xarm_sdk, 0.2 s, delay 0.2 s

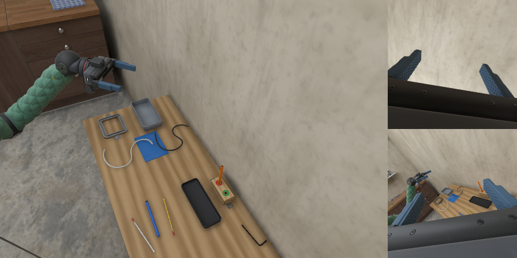R 508 -366 473, 61 79 -7, 75 -60 -28, 110. L 677 319 388, 74 -67 -7, 68 74 -1, 110. Camera 520 -444 956, 34 58 -74, 88 -46 3
right.set_servo_cartesian([508.2, -366.4, 472.9, -104.2, -73.3, -23.9])
right.set_gripper_position(850)
left.set_servo_cartesian([676.7, 318.6, 388.1, -173.2, 85.9, 144.3])
left.set_gripper_position(850)

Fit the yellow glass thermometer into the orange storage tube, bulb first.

right.set_servo_cartesian([508.2, -366.2, 512.5, -104.1, -73.3, -24.0])
left.set_servo_cartesian([676.6, 318.3, 427.7, -173.3, 86.0, 144.1])
